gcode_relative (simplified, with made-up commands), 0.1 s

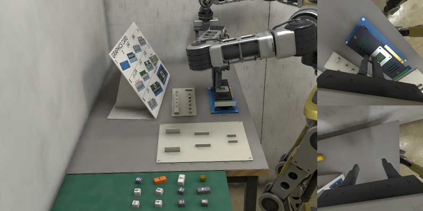R 560 -215 121, 0 0 -100, -88 -48 0, 67. L 383 70 65, 1 1 -100, -83 55 0, 13. Base. Camera -186 1391 722, 48 -75 -46, -86 -51 -7

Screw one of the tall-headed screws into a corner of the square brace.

T2 G91 G1 X-0.1 Y0.0 Z0.0 A-0.1 B-0.5 C11.5 S12.9
